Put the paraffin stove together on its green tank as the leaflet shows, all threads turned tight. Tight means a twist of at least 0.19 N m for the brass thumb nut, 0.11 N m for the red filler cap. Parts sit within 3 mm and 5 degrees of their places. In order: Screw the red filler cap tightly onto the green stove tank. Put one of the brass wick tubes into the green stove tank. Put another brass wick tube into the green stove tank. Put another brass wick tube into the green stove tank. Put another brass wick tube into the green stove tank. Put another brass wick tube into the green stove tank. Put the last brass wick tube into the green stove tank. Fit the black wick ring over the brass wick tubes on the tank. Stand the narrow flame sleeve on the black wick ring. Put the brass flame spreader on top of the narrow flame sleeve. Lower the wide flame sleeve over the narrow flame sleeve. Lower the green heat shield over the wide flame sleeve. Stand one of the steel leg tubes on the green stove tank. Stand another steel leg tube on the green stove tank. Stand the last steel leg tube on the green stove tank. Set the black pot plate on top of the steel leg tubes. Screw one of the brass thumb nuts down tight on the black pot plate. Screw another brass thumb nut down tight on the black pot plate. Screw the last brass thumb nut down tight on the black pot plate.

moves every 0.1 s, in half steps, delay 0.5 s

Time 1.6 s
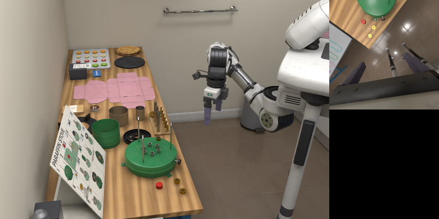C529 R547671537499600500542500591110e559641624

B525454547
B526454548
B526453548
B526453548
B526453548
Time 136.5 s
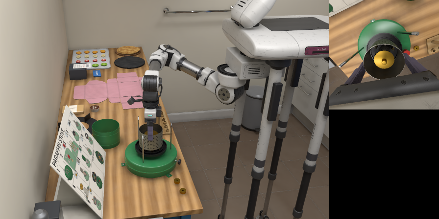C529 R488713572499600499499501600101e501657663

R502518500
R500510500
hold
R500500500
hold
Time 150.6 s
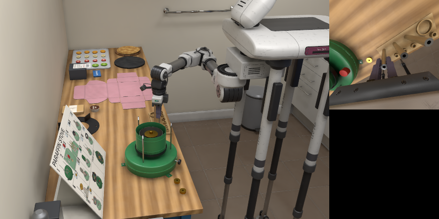C529 R494727633499600500516500599015e552673704

R484418466500508500500
R474414445500512500500
R466416429500516500500
R463418422500516500500
R461420420500518500500
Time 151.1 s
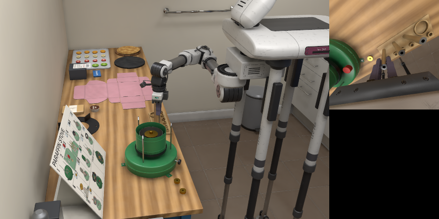C529 R494720633499600500517500599015e551668703

R461422420500518500500
R461424420500518500500
R460424418498518500500
R463428420498518502500e444458428
R463432426500518502500e442476428
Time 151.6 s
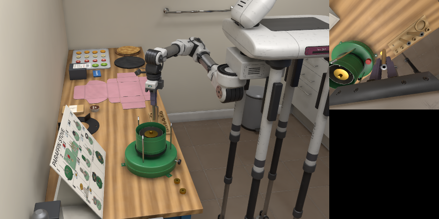C529 R486699617499600500528500596015e533653692

R471444439500514500500
R479460454500510500500
R489476475
R495490491
hold
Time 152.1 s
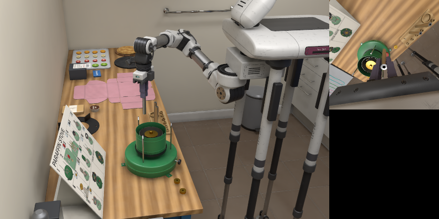C529 R477680597499600500543500590015e518641674

hold
hold
R500518500500502500500
R500534498
R498538498
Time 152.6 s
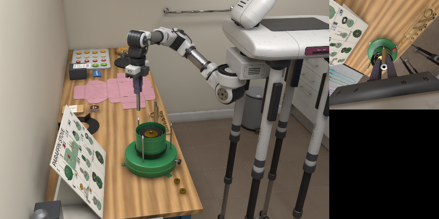C529 R473672589499600500548500588015e514638667

R500530498
R500524500
R500518502
hold
R500502500
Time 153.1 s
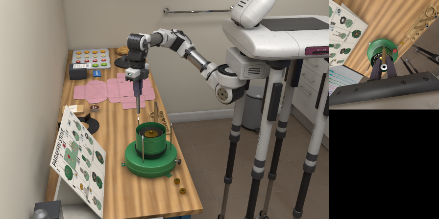C529 R473677589499600500549500587015e513640668

hold
hold
R500508498
R500516498
R500520498
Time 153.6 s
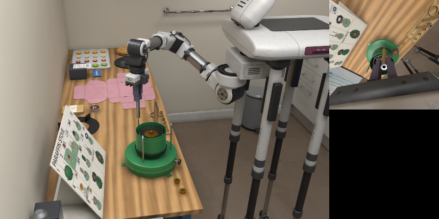C529 R473681589499600500549501587015e513642669

R500518500
R500512500
R500510500
hold
hold
R500504502
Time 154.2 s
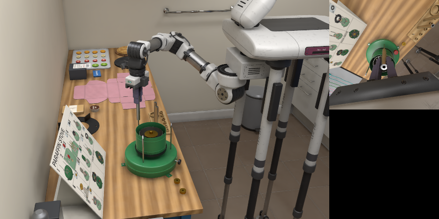C529 R473684589499600500549501587015e512643669

R500500502
R500498502
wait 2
R500504500
R500508500
R500508500
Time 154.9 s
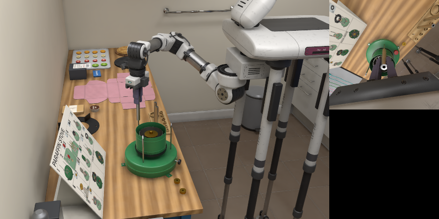C529 R473684589499600500549501587015e512643669

R500506500
hold
hold
hold
R500520500
R500542500
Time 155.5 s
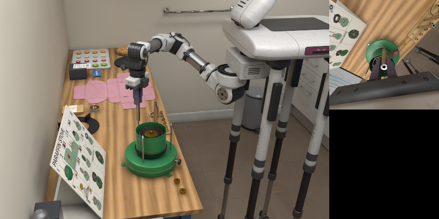C529 R473685589499600500549501587015e512644669

R500562500
R500570500
R500576500
R500576500e493528509
R500570500e493526505
R500562500e495524507
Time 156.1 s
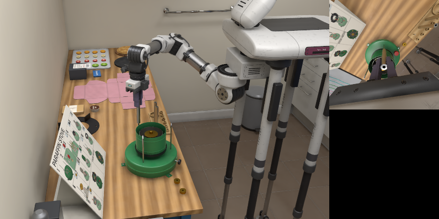C529 R473691589499600500549500587015e511647671

R500546500
R500530500
hold
R500504500
hold
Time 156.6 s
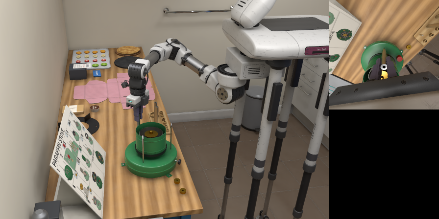C529 R473707589499600500549500587015e510653672

hold
R500502500500500500514
hold
hold
R500500500
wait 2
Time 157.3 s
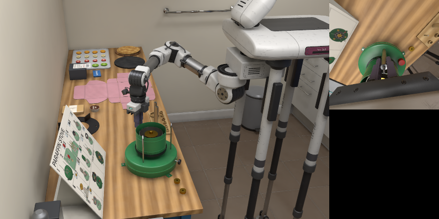C529 R473714589499600500549501587015e509656673

R500488500
R500466500
R500444502500498500500
R503428506
R506434519500492500500
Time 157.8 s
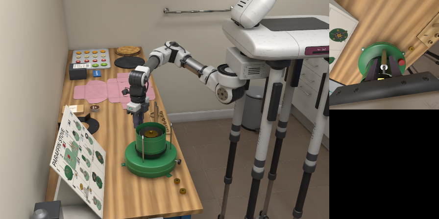C529 R473714589499600500549501587029e509656673

R512454539500484500500
R521486564500472500500
R528512583500464500500
R531528593500460500500
R531534595502460498500
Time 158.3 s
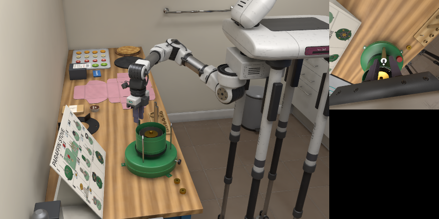C529 R473703589499600500548501588029e512651673

R531534595502458498500
R533534597500458500500
R533534597500458500500e589540556
R533534597500458500500e598514545
R531534593502460500500e599506539
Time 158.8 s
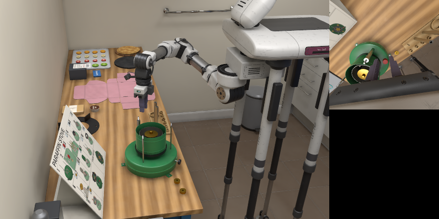C529 R479702608499600499522501597029e525658689

R530530587502462500500e588522532
R524526572502468500500
R516518551500478500500
R509510529500488500500
hold
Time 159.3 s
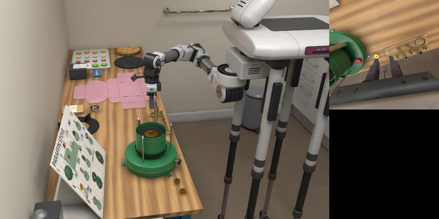C529 R487711632499600499486500599029e548666702

R500502502502498498500
R500500500
R500500500
R500504500
R500526500
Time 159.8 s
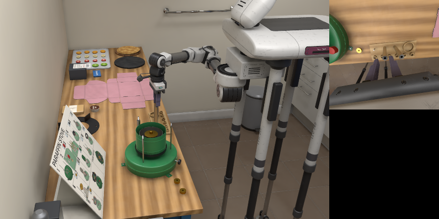C529 R491716646499600500467500594029e560672706

R498550498
R498556498
R500546500
R500526500500500502500
hold
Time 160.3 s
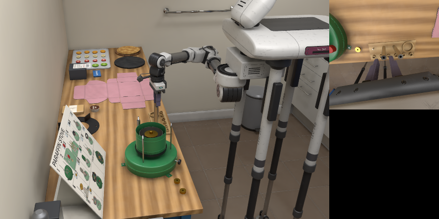C529 R491717646499600500466499594029e559673706

R500502500
hold
hold
R500498500500500500472
hold
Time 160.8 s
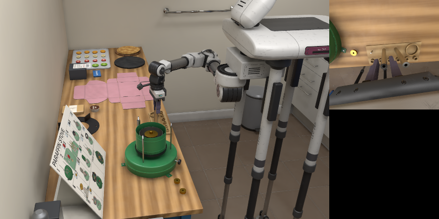C529 R491727646499600500466499594029e559677706

R500500500
hold
hold
hold
R500490500
R500470500
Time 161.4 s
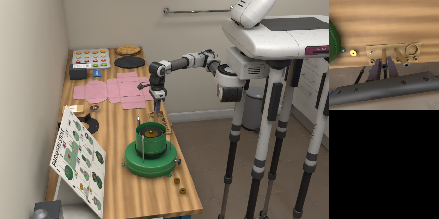C529 R491727646499600500466499594016e559677706

R500444498
R500422496
R498408484500498500500
R496400468500494500500
R494404448500492500500
R490412429498490498500
R488426413500486498500
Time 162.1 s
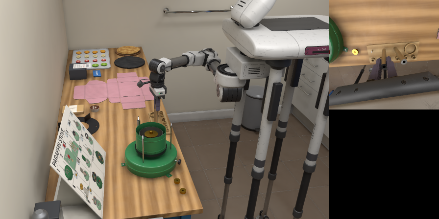C529 R491720645499600500466499594015e559672705

R487438403500484500500e422444454
R488450397500484500500e422448449
R488460393498484500500e421454443
R485466389498482500500e418460435
R485472387498482500500e421462428
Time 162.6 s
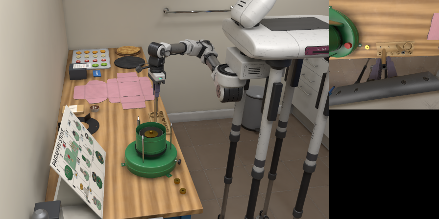C529 R490696634499600500460500592015e546659699

R485474387500482500500e423464422
R487474387500482500500e428466418
R485474387500482502500e434468413
R485474387498482502500e427492408
R485474387498482500500e424506402
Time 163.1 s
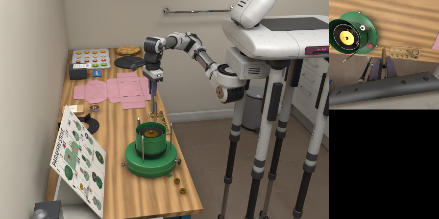C529 R487686610499600500449500586015e530649688

R485476389498482500500e434504399
R488476391500482500500
R488476399500484502500
R490480415500486500500
R491486441498490500500
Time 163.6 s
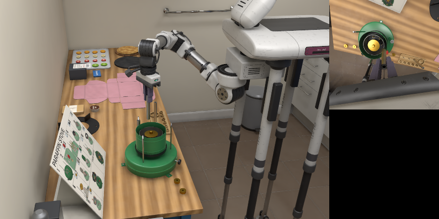C529 R484678579499600500435500576015e507642661

R496492466
R498496486
hold
hold
hold
